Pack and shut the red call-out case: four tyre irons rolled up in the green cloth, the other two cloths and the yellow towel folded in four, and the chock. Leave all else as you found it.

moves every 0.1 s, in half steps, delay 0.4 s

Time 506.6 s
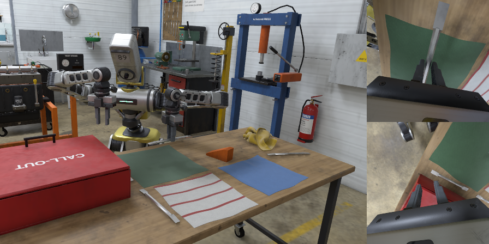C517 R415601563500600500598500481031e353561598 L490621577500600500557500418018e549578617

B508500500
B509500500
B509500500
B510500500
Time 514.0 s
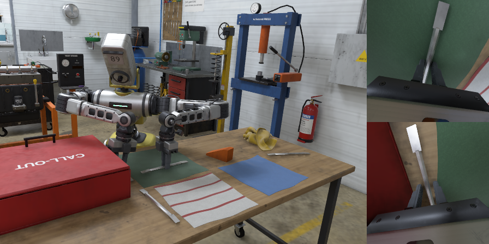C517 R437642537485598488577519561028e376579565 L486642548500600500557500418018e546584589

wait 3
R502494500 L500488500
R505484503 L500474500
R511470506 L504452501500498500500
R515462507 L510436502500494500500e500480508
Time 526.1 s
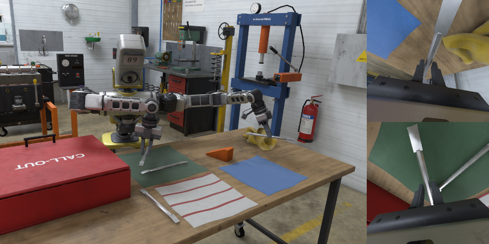C517 R464629549490599496599510496019e397572546 L614619603543589487530500596018e555589670

R468500489500510500500 L484498439500510498500 B500500523
R468500489500508500500 L484498439500510500500e509506457 B500500522
R468498489500508500500 L487498438500510500500e509502457 B500500522
R470498489500510500500 L486498440500508500500 B500500521
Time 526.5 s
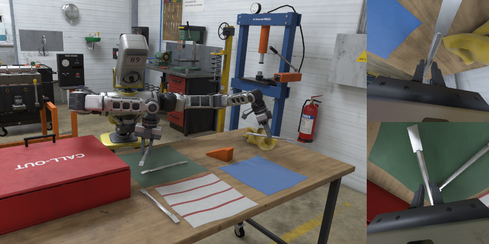C517 R464629549489599496599511495019e398572543 L614619603543589486530500595018e556591670

R471498490500510500500 L485498444500508500500 B500500520
R471498490500508500500 L485500446498508500500 B500500520
R473498490500508500500 L486500448498508500500 B500500519
R475500491500508500500 L488498450500508500500 B500500518
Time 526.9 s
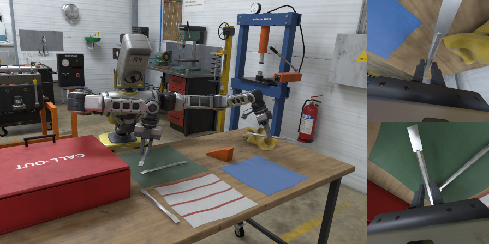C517 R463629549490599496599510496019e398571539 L614619603543589486530500595018e556593669

R475500491502508500500 L488498450500508498500 B500500517
R475498491500506500500 L488498452500508498500 B500500516
R477498493500506500500 L489498457500508500500 B500500515
R477498493500506500500 L490498459500506500500 B500500514
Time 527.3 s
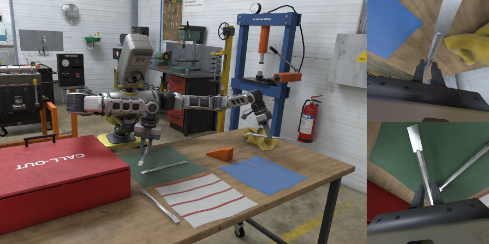C517 R463629549490599496599510495019e398572536 L614619602543589486530500595018e556594668

R479500493500506500500 L490500461500506500500 B500500513
R481498492500506500500 L489498463500506500500 B500500512
R483498494500506500500 L491498467500504500500 B500500511
R485498495500504500500 L492498470500504500500 B500500510
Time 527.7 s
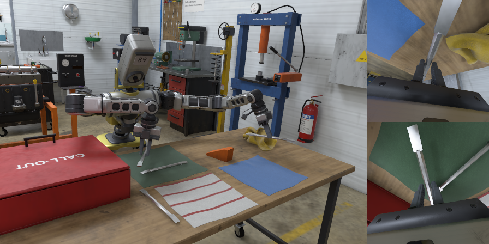C517 R462629548490599497599510495019e398572533 L614619601543589486531500595018e555595666

R485498495500504500500 L494498472500504500500 B500500508
R487498495500504500500 L493498474500504500500 B500500507
R489500496500504500500 L493500476500504500500 B500500506
R491500496 L496500481498504500500 B500500505
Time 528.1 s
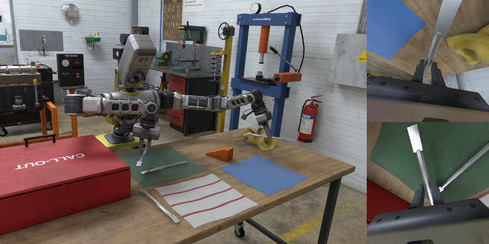C517 R462629548490599497599510494019e398572531 L613618599543589486532500595018e554595665

R492498498500502500500 L497498485
R492498498500502500500 L496498489500502500500 B500500502
R494498499 L496498489
R496498499 L497498493
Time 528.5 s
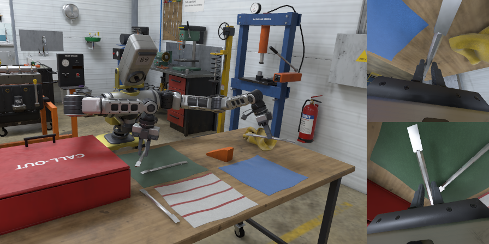C517 R461629548490599497599510493019e397572531 L613619598543589486532500595018e554595663

R496498499500502500500 L497498493
hold
hold
hold
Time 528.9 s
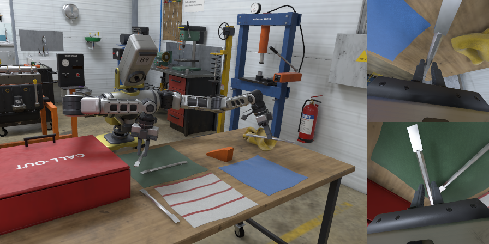C517 R460629548490599497599510492019e396572530 L613619596542589485533500594018e554595662

R504500501500504500500 L492498498500504500500
R507502504500510498500 L483498494500510500500
R513504507500516498500 L471498492500518500500
R519504508498522498500 L462496488500526500500
R525506509499528496500 L452496486500530500500
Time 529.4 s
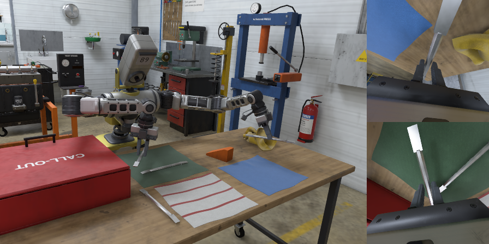C517 R460629548490599497599510491019e396572530 L613618596542589485533500594018e554595662

R529508510499532496500 L446494483500534500500
R529508510499534496500 L445494482500536500500
R530508513499534496500 L444496484500536500500
R530508511499534496500 L444494484500534500500
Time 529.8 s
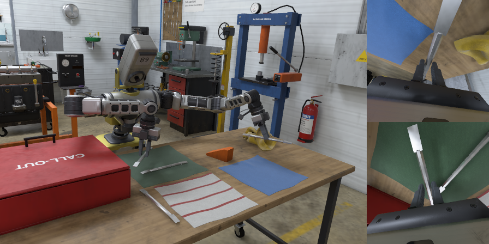C517 R463629549491600498598509480019e398573530 L607618594540589480545500589018e554596665

R529506510499534496500 L444494484500534502500
R529506510499534494500 L443496482500536502500
R529508510499534494500 L442496484500536500500
R525508509501532496500 L444494484500536500500
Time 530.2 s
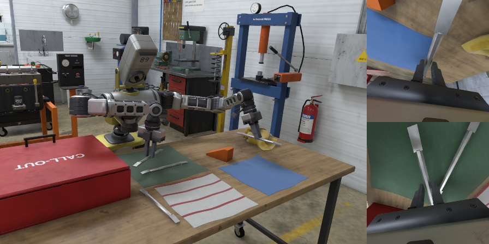C517 R470632551494600499588505453019e405573531 L594617590533589469569500572018e554597670

R523508509501532496500 L444494484500534500500
R519510506499528496500 L442496484500534500500e500498500
R514510503499522496500 L442496484500536500500e500498500
R512510502500514498500 L444494486500536500500e500498498
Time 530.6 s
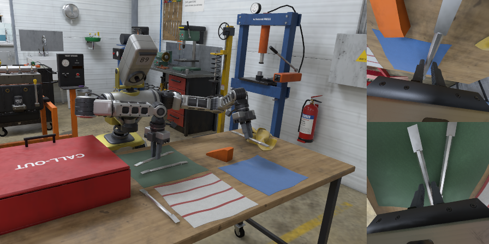C517 R476634553497600500573502432019e409574532 L581616586523589461586500551018e554598671

R510512502500508500500 L444494486500534500500
R510514502e511500504 L448496487500532500500
R508516502 L453496488500528500500
R504516501 L467496491500520500500
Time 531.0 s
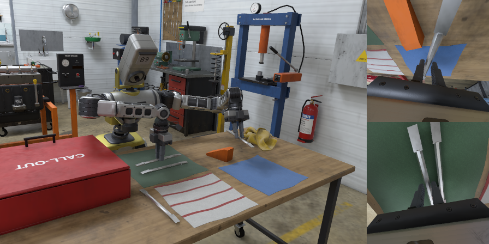C517 R480636554500600500560500420019e411574533 L570616583514589457595500530018e554598671

R502516500 L479496493500514502500
R502510500 L490498498
hold
hold
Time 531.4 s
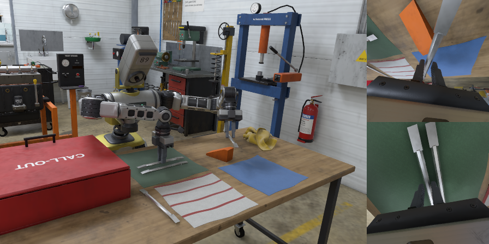C517 R482639555500600500557500418019e413575533 L558615580502589455600500504018e554598669

hold
R500502500500500500510
R500502500500500500505
hold
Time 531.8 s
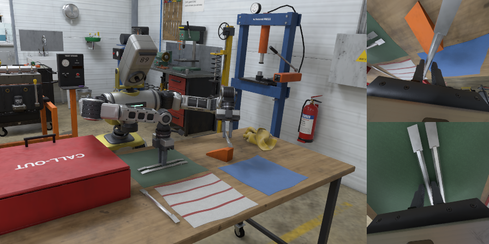C517 R482641555500600500557500418018e414576533 L556615579499589455600500500018e554598668

hold
hold
hold
R500488500
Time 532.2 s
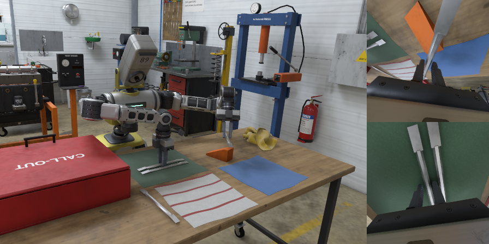C517 R482641555500600500557500418023e414576533 L556615579500589455600501500018e554598668

R498474500
R498462498500502500500
R499452494500506500500
R500442482500512500500
R498438469500518498500
